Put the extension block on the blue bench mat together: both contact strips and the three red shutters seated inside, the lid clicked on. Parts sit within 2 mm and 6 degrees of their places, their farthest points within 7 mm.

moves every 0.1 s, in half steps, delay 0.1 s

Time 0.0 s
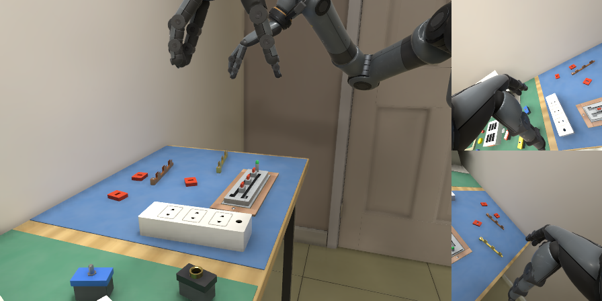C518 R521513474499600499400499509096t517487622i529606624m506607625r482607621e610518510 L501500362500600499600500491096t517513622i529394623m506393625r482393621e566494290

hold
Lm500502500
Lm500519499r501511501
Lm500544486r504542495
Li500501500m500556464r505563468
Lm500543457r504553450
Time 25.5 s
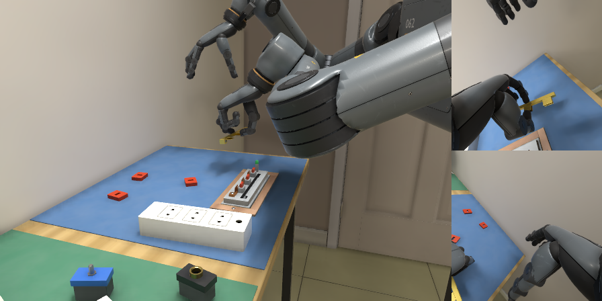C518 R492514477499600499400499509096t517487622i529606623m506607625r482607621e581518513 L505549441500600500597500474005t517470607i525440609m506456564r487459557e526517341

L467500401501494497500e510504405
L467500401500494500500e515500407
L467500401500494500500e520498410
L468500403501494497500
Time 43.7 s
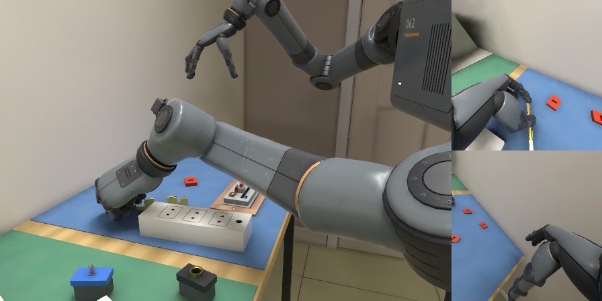C518 R492513476499600499400499509096t517487622i529606623m506607625r482607621e581518513 L453566389487579560589482543014t517475623i525432625m506457572r487459563e544529305

L502482487m500500502r500500503
L504472480497500499500
L506464477491502499500r500500501
L503462484480504496500
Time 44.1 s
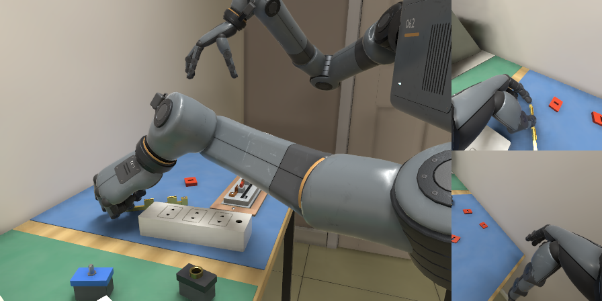C518 R492513476499600499400499509096t517487622i529606623m506607625r482607621e581518513 L454563386487579559589482543014t517475623i525432625m506456575r487460567e545528302

L501468496471504494500
L499474503467504494500
L499478504467504494500e460462525
L499480504467504494500
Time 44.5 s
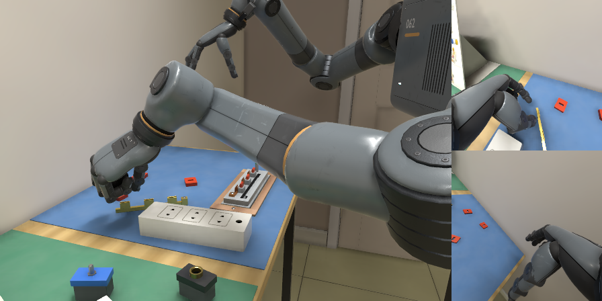C518 R492514476499600499400499509096t517487622i529606623m506607625r482607621e581518513 L454556383492591541589488543014t517475623i525432625m506456575r487460567e537519305

L499480504465504494500
L500480506465504494500
L500480506467502494500
L500482506467500494500
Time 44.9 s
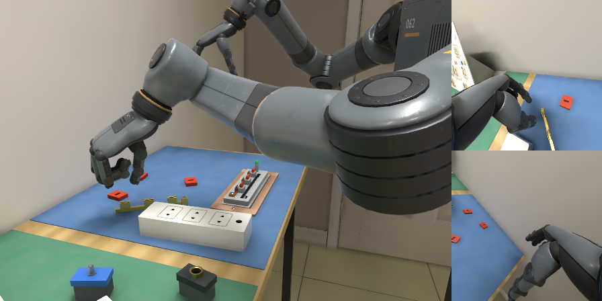C518 R492513476499600499400499509096t517487622i529606623m506607625r482607621e581518513 L454552384497599517590495543014t517475623i525432625m506456575r487460567e530513313

L499482504471500494500
L499488503482500497500
hold
hold
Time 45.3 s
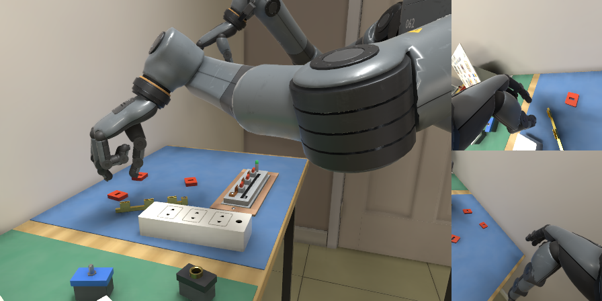C518 R492514477499600499400499509096t517487622i529606623m506607625r482607621e581518513 L454549384500600500590500544014t517475623i525432625m506456575r487460567e526510319

hold
L511510507
L522518516
L532528523
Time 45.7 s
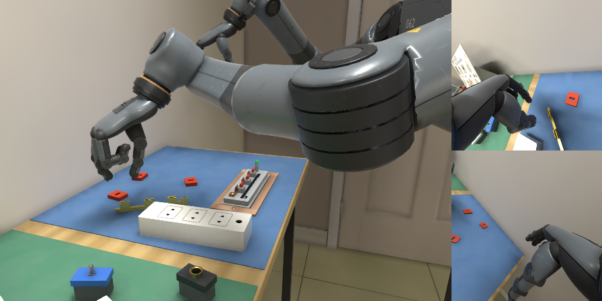C518 R492513476499600499400499509096t517487622i529606623m506607625r482607621e581518513 L455550385500600500590500544014t517475623i525432625m506456575r487460567e527511319

L538530528
L532528523499498498500
L522520518
L511510509
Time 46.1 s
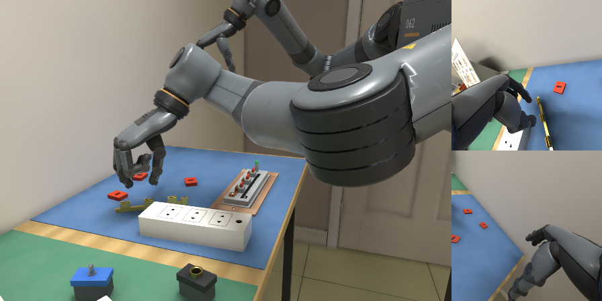C518 R492513476499600499400499509096t517487622i529606623m506607625r482607621e581518513 L462556390501600500590500544014t517475623i525432625m506456575r487460567e528515321

hold
hold
hold
L500518500e500500500
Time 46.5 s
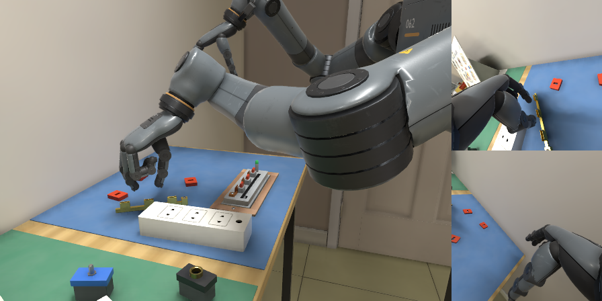C518 R492513476499600499400499509096t517487622i529606623m506607625r482607621e581518513 L463557391501600500590499544014t517475623i525432625m506456575r487460567e528515321

L500534500501500502500e502506499
L500538500
L500532500
L500518500
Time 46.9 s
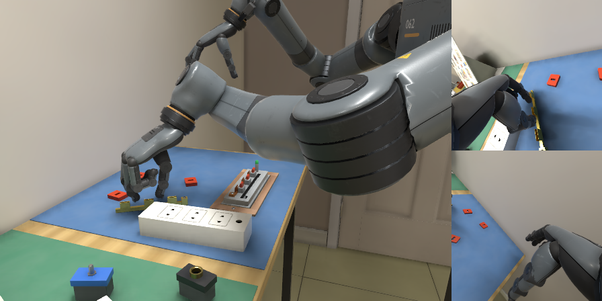C518 R492514476499600499400499509096t517487622i529606623m506607625r482607621e581518513 L463564391500600500590500544014t517475623i525432625m506456575r487460567e529517321

L500506500
hold
hold
L500500500t500496500i499505500
L501502502
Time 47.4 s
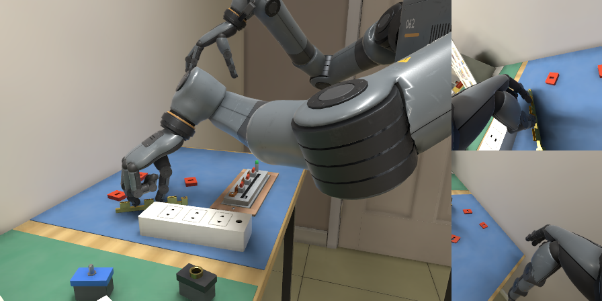C518 R492513476499600499400499509096t517487622i529606623m506607625r482607621e581518513 L463565391500600500590500544014t517475623i525432625m506456575r487460567e529518321

Lt500496500
Lt500496500i499505500
Li499505500
Lt500501500i499505500
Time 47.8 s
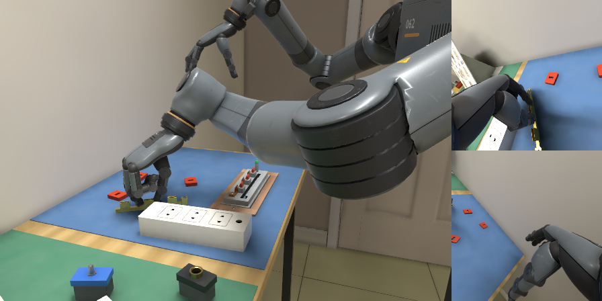C518 R492513476499600499400499509096t517487622i529606623m506607625r482607621e581518513 L463565391500600500590500544006t517471624i525439625m506456575r487460567e529518321

Lt501500500i500502500
L499498498t501495499i500505498m500500499r500500499
L501482497t501490498i499507497m500500497r500500497
L502462499t501488497i499509496
L505436503500504500500m500500497r500500497
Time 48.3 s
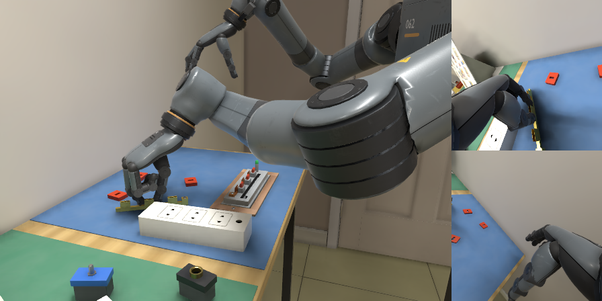C518 R492514476499600499400499509096t517487622i529606623m506607625r482607621e581518513 L463564391500600500590500544005t517471624i525441625m506456574r487460566e529517321

L510422505500512500500t502489497i499510497m500500497r500500497e490468488
L524436509498530501500m500500497r500500497e498472473
L538464515498546501500m500500497r500500497e508482460
L548486519499554498500e515490453
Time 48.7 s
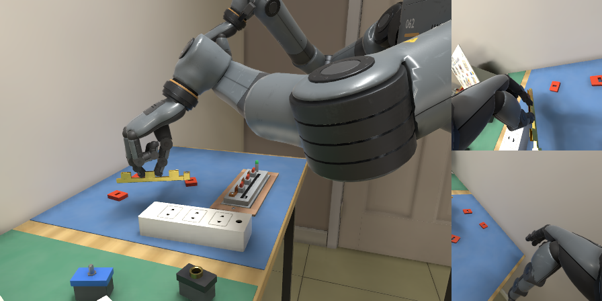C518 R492513477499600499400499509096t517487622i529606623m506607625r482607621e581518513 L467550392499600499595501530004t516469623i525441625m506456569r487460562e528511316

L548496519501558497500m500500497r500500497e517494455
L548500519500558500500e520496456
L548500519500556500500e517490461
L548500521502556499500m500500497r500499498
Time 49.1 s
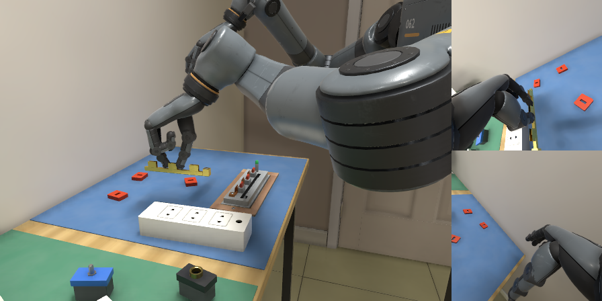C518 R492513476499600499400499509096t517487622i529606623m506607625r482607621e581518513 L477549396499600499599501488004t516469623i525441625m506456566r487460558e532510307

L548500521502558499500
L548500519499556498500
L547500517499556498500m500499499r500498499
L546498519500556500500
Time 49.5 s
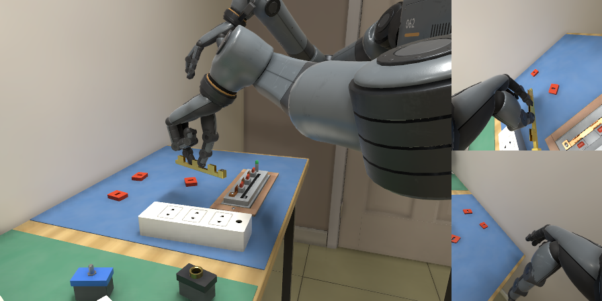C518 R492513476499600499400499509096t517487622i529606623m506607625r482607621e581518513 L488549401500600499585500448004t516469623i525441625m506456564r487459557e535508300

L546498521502556499500
L548498519502556499500
L548498519500558500500
L548500519500558500500
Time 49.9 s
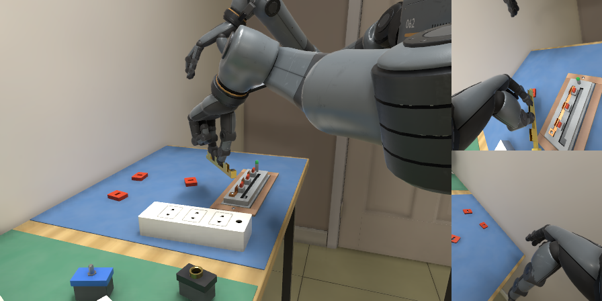C518 R492513476499600499400499509096t517487622i529606623m506607625r482607621e581518513 L498549405499600500556500417004t516469623i525441625m506455563r486457556e536505298

L548500521499556498500
L546500519499556498500e488478508
L546502519500556500500
L541518517500550500500
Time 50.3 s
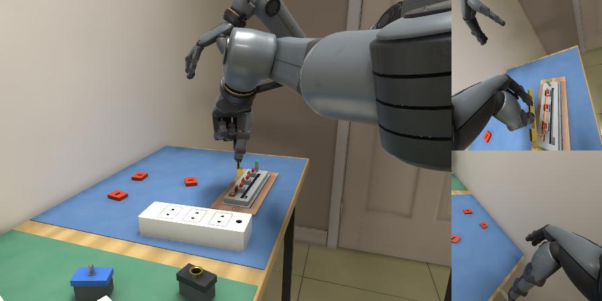C518 R492513476499600499400499509096t517487622i529606623m506607625r482607621e581518513 L508549409500600500517500401004t516469623i525441625m506455563r486457556e534501299

L534532515500540500500
L519538507500524500500
L507538502
L500524500
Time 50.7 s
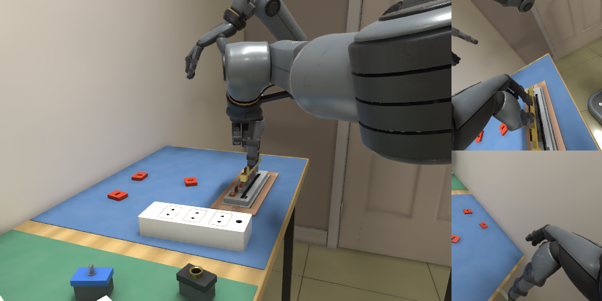C518 R492514476499600499400499509096t517487622i529606623m506607625r482607621e581518513 L514555412499600500493500400004t516469623i525441625m506455563r486457556e533504302

L500508500t504490498
hold
hold
L499502498502496499500
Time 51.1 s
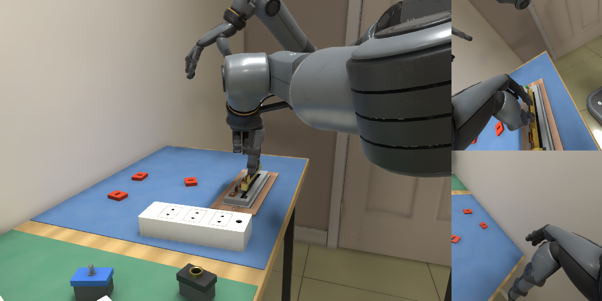C518 R492513476499600499400499509096t517487622i529606623m506607625r482607621e581518513 L514558412499600500493500400005t517469623i525441625m506455563r486457556e533505302

L499506498505494496500
L497510499
L496510501502498499500
L498510501
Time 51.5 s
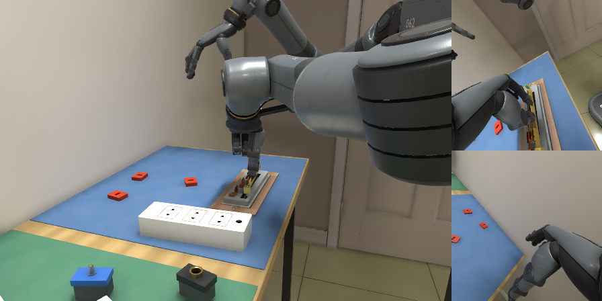C518 R492513476499600499400499509096t517487622i529606623m506607625r482607621e581518513 L514559411501600502495502400005t517469624i525441625m506455563r486457556e534507301

L498510501
L500510500
L500508500
L502508499
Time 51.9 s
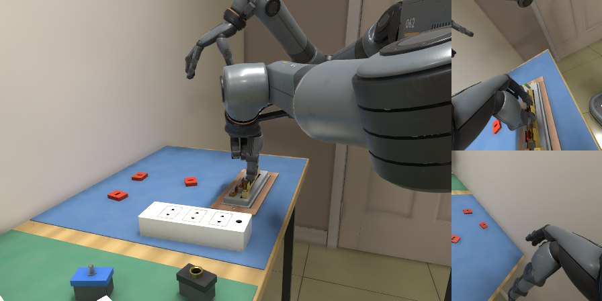C518 R492513476499600499400499509096t517487622i529606623m506607625r482607621e581518513 L513561412501600502496502400005t517469624i525441625m506455563r486457556e534508301

L502508499
L502512499
L500514500
L500508500
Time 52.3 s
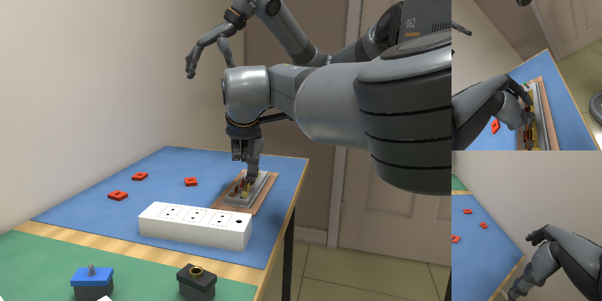C518 R492513476499600499400499509096t517487622i529606623m506607625r482607621e581518513 L514563412501600502496502400004t517469623i525441625m506455563r486457556e534508301

hold
hold
L500498500t501493498i499508497
L500496500t501498499i500503499
L500494500t500501500i500499500
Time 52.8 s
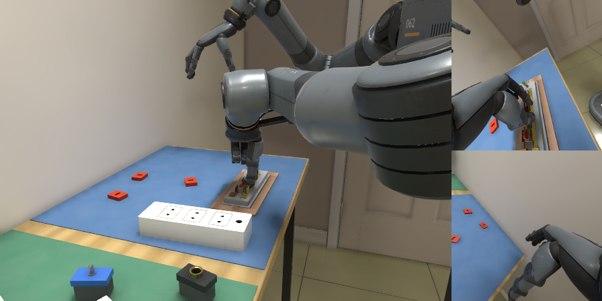C518 R492513476499600499400499509096t517487622i529606623m506607625r482607621e581518513 L513563412501600502496502400005t516469623i525441625m506455563r486457556e534508301

L500492500498502501500t500501500i500499500
L498490501496512501500t500502500i500498500
L497486503496522501500i500498500
L496486499498516501500t501504500i501494500m500500502r500501502
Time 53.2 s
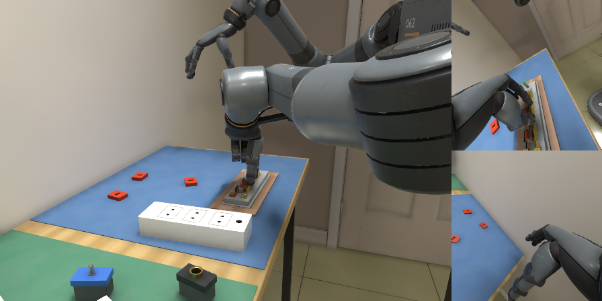C518 R492513476499600499400499509096t517487622i529606623m506607625r482607621e581518513 L513562412500600500490501401008t516471623i525439625m506455563r486457556e533506303

L496488493498506501500t501502500i501495500m500500506r500501505
L495490483i500497500m500502507r500501505
L492494475m500501508r500501505
L493502477r500501505
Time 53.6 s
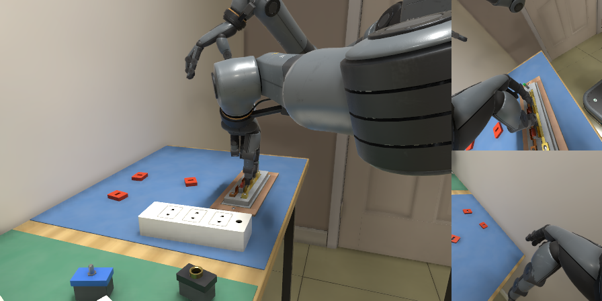C518 R492513476499600499400499509096t517487622i529606623m506607625r482607621e581518513 L512559409500600499485499401012t517474623i525434625m506457569r487458561e533505301

L493506485m500499504r500501505
L498510492r500501504
L499512496
L499516498t499505501m500500501
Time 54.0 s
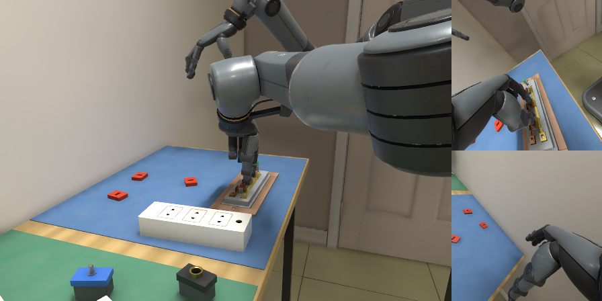C518 R492513477499600499400499509096t517487622i529606623m506607625r482607621e581518513 L511560407500600500485500401007t518469622i525434625m506456574r487460566e534505300

L499520496t498507502
L499522496i500499500
L496522495t498509502
L496522495t498511502i500498500
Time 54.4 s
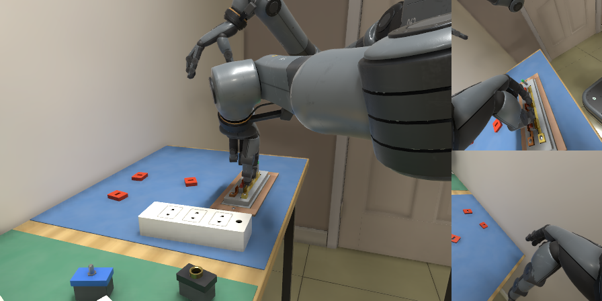C518 R493513477499600499400499509096t517487622i529606623m506607625r482607621e581518513 L512561408500600500484500401005t517468623i525436625m506456575r487460567e534505300

Lt498512502
Lt498513502i500496501
Li500495502
L495516491t499516502i501492502
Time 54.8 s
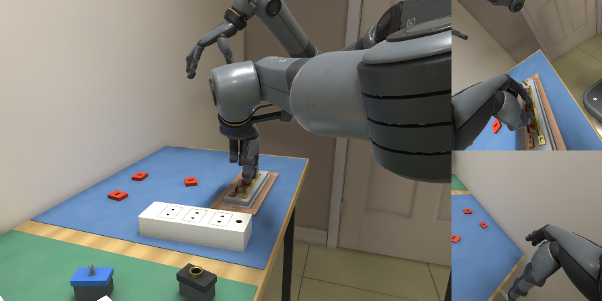C518 R493513477499600499400499509096t517487622i529606623m506607625r482607621e581518513 L512561408500600501484501401006t517469623i525438624m506456575r487460567e534506301

L495510491t499518501i501489502
L495498491t498520501i501488502
L497482490t498522501i501487502e498482494
L496468493t497519501i501490501e496476495
L500462500t500499500i500497500
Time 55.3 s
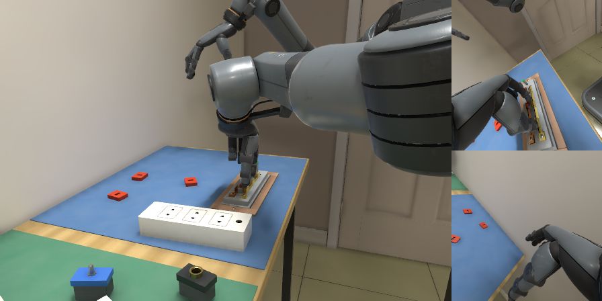C518 R492514476499600499400499509096t517487622i529606623m506607625r482607621e581518513 L511559407500600500485500401029t516487624i526426626m506456575r487460567e534504300

L501466502t501490500i500504500
L501480502t501488499i499506499
Lt501492499
hold
